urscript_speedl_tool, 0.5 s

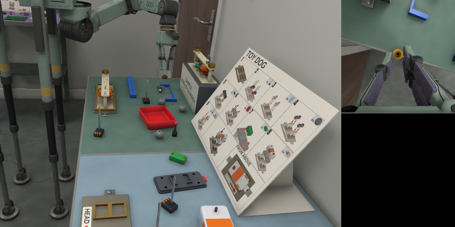R 23 442 1298, 5 95 -30, -88 -10 -46, 19. Base. Camera 497, 5 46 89, 100 -10 0

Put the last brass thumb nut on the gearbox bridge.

speedl(in_tool([-0.034, -0.018, -0.019, -0.64, 0.88, -1.09]), a=5)
rq_move(215)
set_base([0.000, 0.000, 0.000])
